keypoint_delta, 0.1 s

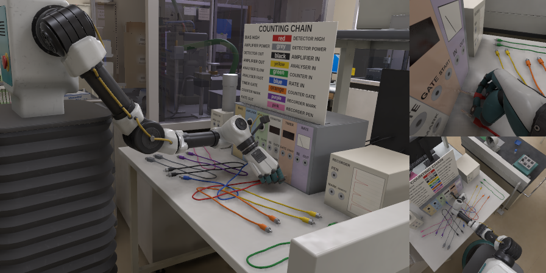R 252 445 1067, 44 84 31, 43 10 -90, 2, tips 18 34 106, 19 57 108, 6 45 63, -10 42 56, -22 41 51. Base. Camera 1266, 1 27 96, 100 -3 0

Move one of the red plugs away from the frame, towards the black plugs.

R480479504485500513487499525t501506497i501492496m500500500r499501499l500501500 B500500500
